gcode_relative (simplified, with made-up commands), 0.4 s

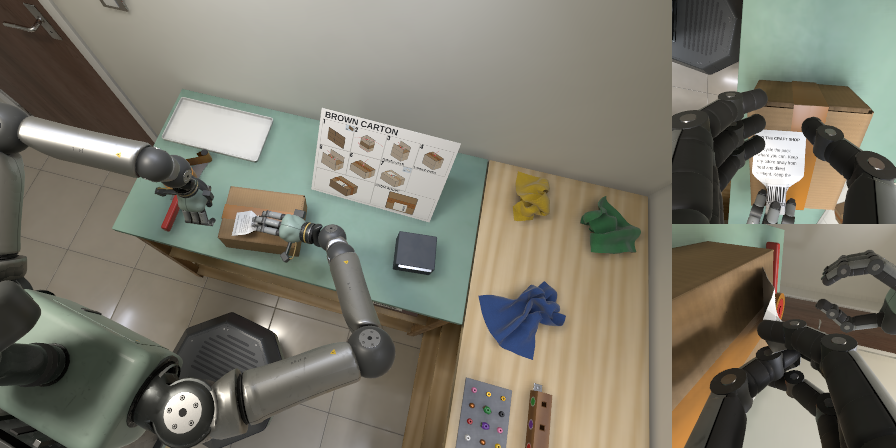R 526 -75 162, -9 96 -27, -22 25 94, 0, tips 0 4 143, 23 -10 139, 0 14 149, -23 -13 138. L 482 75 191, -1 -1 -100, 96 29 -2, 30, tips 0 25 145, 23 -23 147, 0 -23 147, -23 -23 146. Base. Camera 256 -444 1224, 31 15 -94, 42 -91 0

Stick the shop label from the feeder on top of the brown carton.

T1 G91 G1 X5.9 Y-20.6 Z-23.7 A-19.3 B-3.8 C-2.8 S0.5
T2 G91 G1 X8.7 Y-29.2 Z-17.2 A0.0 B0.0 C0.0 S30.6
